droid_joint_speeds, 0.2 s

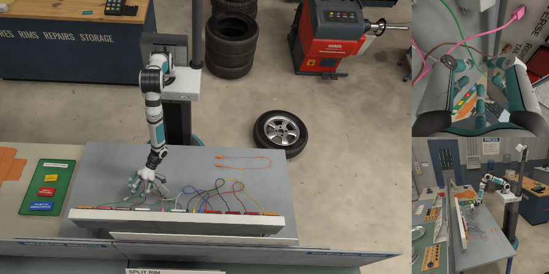R joints -3 54 115 42 -45 28, 650 -85 995, 67 -44 -60, 8 -76 64, 50, tips 0 -33 146, 31 -10 146, 19 27 147, -19 26 146, -31 -10 147. Torso joints 895. Base. Camera 1194 247 2393, -55 1 -84, -4 100 4

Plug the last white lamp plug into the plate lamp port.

[0.17, 0.26, -0.20, 0.49, 0.00, -0.03, 0.69, 0.000, 0.000, 0.000, 0.000, 0.000, 0.000, 0.000, 0.000, 0.000, 0.000, 0.000, 0.000, 0.000, 0.000, 0.000, 0.000, 0.000, 0.000, 0.00]
